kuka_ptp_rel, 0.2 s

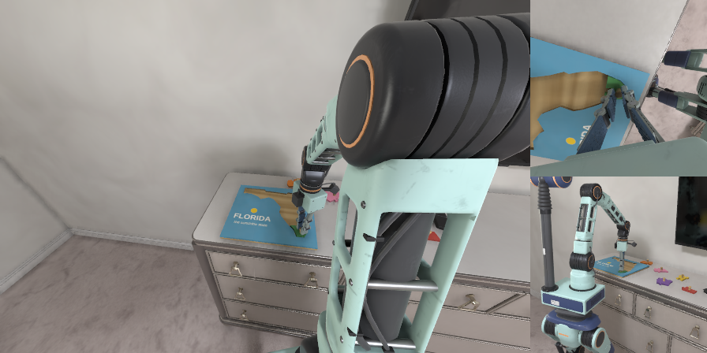R joints -4 9 -17 122 4 49 60, 399 -75 51, 0 1 -100, -97 -26 0, 14. Torso joints 347. Base. Camera 7 121 563, 81 -13 -57, -15 -99 0

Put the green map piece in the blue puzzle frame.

PTP_REL {A1 0.05, A2 0.27, A3 0.02, A4 0.29, A5 0.13, A6 -0.55, A7 -0.14}
GRIP(0.0)
